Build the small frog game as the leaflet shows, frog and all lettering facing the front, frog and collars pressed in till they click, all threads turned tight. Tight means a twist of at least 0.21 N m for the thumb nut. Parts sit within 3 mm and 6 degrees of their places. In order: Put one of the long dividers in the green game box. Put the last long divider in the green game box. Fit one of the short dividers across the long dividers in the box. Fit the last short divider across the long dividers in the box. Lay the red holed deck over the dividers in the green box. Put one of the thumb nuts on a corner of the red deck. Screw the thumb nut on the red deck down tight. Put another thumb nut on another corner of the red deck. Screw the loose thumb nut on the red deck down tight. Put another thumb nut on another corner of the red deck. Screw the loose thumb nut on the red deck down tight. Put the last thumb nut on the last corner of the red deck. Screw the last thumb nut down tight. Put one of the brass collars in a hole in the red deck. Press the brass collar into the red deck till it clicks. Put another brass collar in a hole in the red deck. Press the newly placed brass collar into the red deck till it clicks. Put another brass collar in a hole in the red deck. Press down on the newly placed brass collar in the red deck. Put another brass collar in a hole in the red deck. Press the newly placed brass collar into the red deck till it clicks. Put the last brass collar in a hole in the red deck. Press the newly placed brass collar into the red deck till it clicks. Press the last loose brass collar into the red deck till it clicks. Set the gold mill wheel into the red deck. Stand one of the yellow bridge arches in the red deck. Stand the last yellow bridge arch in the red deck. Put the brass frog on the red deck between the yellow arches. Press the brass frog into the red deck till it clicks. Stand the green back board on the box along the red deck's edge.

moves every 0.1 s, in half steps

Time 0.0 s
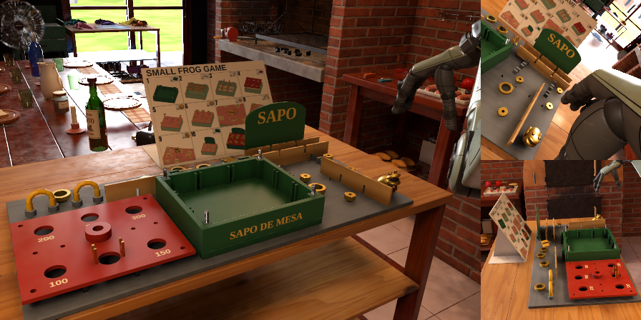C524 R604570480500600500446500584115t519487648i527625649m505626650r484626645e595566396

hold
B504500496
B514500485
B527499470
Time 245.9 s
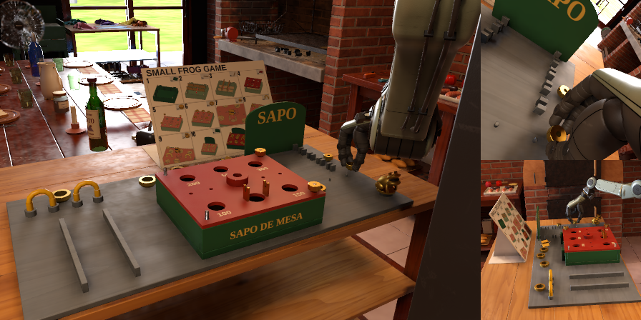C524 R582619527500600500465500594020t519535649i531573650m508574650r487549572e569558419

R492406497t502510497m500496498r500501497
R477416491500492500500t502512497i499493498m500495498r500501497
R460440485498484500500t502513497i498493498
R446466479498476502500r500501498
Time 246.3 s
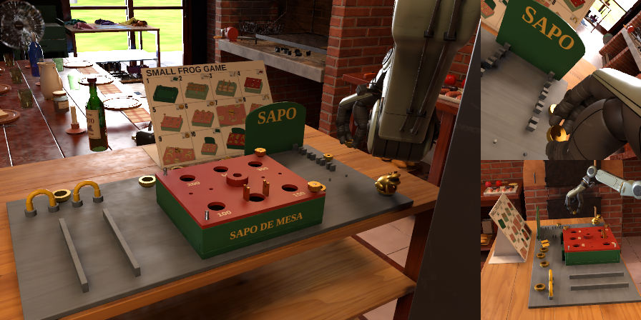C524 R577602525501600501460500592019t519535648i531573650m508574650r487550569e567559418

R437484474498468502500r500502499
R427492469498462500500
R421492468500462500500
R417492467500462502500
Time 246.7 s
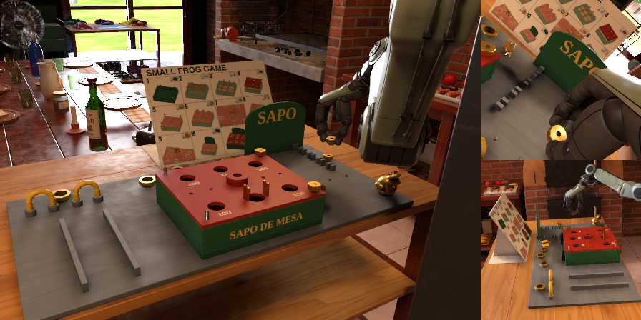C524 R564599519501600500440500580019t519535648i531573650m508574650r487552568e563561416

R418494465498462502500
R418494465498462502500
R417494467498462502500
R419494467500462500500
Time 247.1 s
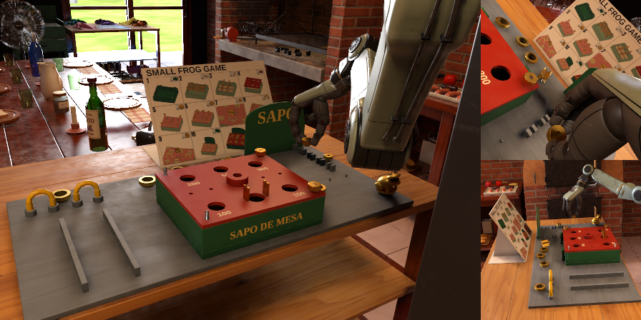C524 R544598511500600500418500557019t519535648i531573650m508574650r487552568e558563416

R418494465500462500500
R418492465498462502500
R418492465498464502500
R418494465500464502500
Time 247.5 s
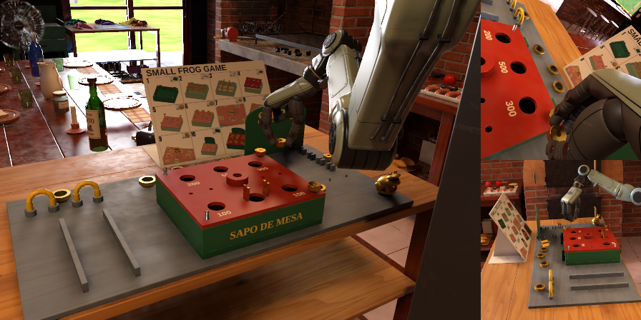C524 R526596503501600500405500532019t519535648i531573650m508574650r487552568e551563416

R418494465500462502500
R418492465498462500500
R419492467498464500500
R419492467498464502500
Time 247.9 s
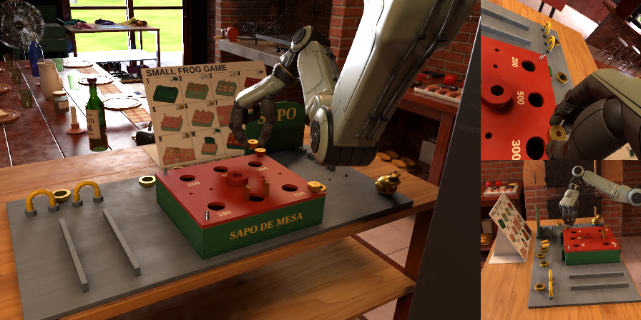C524 R510595496501600501400501507019t519535648i531573650m508574650r487552568e544562417

R420492466500462502500
R420494466500462500500t503511497
R420494466498464500500t503513497i499492497
R420492466498464502500t503511497
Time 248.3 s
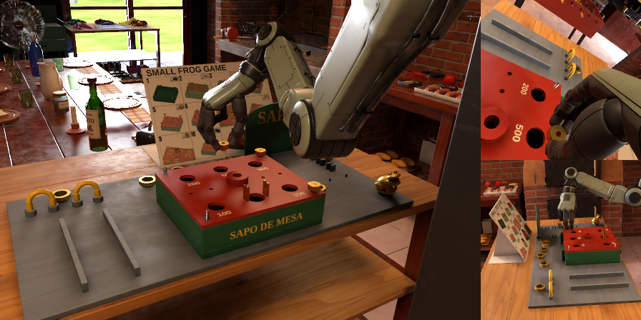C524 R492593489501600501402501479019t520535648i531573650m508574650r487552568e535559420

R422492466500464502500t502513496
R421492468500464502500t502513497
R420492466500464500500
R420492466500464500500
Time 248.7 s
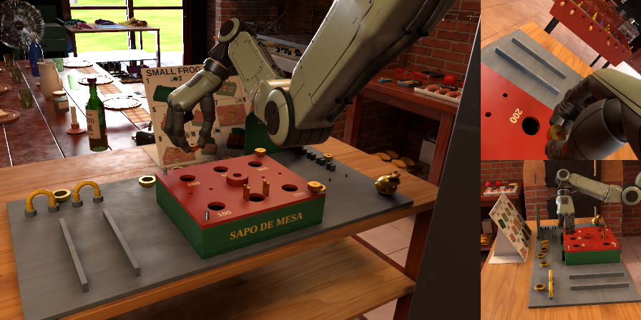C524 R474592481500600500412500452019t520535648i531573650m508573650r487552568e524555422

R425496468500466500500
R446512477500476502500
R468530486500486502500
R489536495
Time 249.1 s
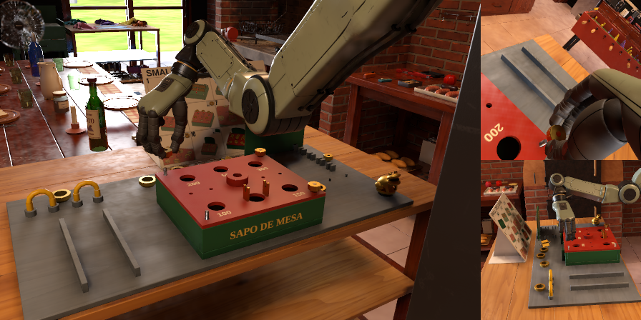C524 R460594475500600501425501434019t520535649i531573650m508573650r487552568e516551423

R500532500
R502518500500500500500
hold
hold
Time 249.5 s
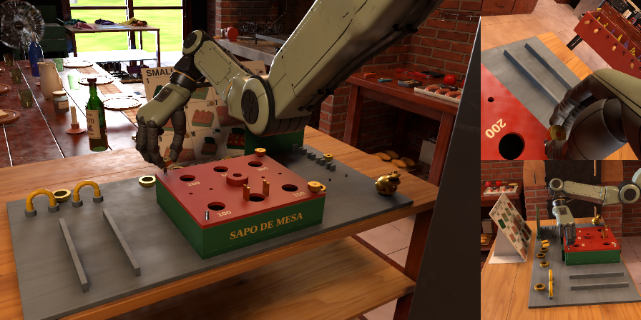C524 R459599475500600500426501433019t520535649i531573650m508573650r487552568e516551423

hold
R500504500
R500510502
R500512502
